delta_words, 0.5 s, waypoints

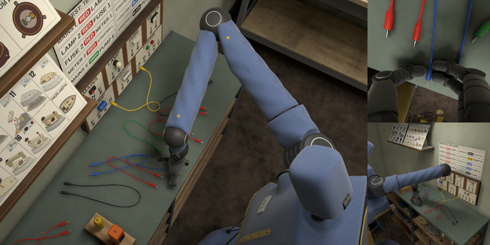R 71 1488 560, 0 100 0, 14 0 99, 12, tips 0 -18 158, 15 17 159, -15 17 159. Base. Camera 1489, 6 87 48, 100 -7 0

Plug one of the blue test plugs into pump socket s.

R right 1 down 4 near 1 tipaway 0 close 6t500500501i500493501m500497500 B500500500
